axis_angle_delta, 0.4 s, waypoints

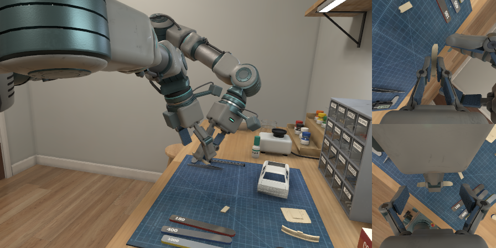R 483 217 903, 32 26 -91, 64 -77 1, 96. L 493 225 887, -42 -34 -84, -65 -54 54, 10. Base. Camera 544 -387 1124, -15 96 -25, 98 17 4

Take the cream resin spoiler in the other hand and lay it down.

right position: -4.7 -3.9 3.7; rotation: -0.74 0.64 -0.20 0.1
left position: 0.6 -0.2 -3.0; rotation: 0.46 -0.70 -0.55 14.2; gripper: 0.8
base: 0.0 0.0 0.0
